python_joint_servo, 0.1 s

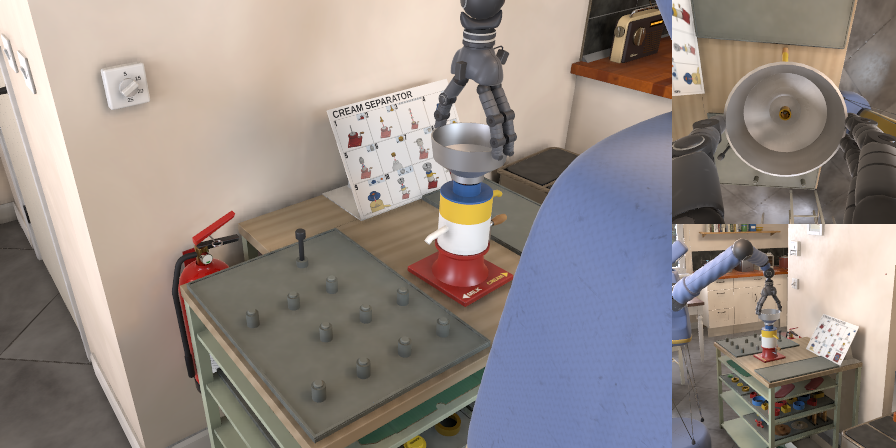R joints 133 33 -123 112 -70 29 -28, 705 -182 350, 0 0 -100, -98 -20 0, 151, tips 0 -87 178, 15 87 178, -15 87 178. Torso joints 664. Base. Camera -288 521 849, 80 -33 -51, -39 -92 -3
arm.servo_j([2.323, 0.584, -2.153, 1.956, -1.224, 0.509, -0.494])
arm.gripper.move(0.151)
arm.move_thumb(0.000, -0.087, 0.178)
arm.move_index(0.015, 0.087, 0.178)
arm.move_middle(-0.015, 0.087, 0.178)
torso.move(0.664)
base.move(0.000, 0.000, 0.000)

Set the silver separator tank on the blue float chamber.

arm.servo_j([2.321, 0.586, -2.153, 1.956, -1.223, 0.507, -0.495])
arm.gripper.move(0.136)
arm.move_thumb(0.000, -0.059, 0.183)
arm.move_index(0.015, 0.065, 0.184)
arm.move_middle(-0.015, 0.065, 0.184)
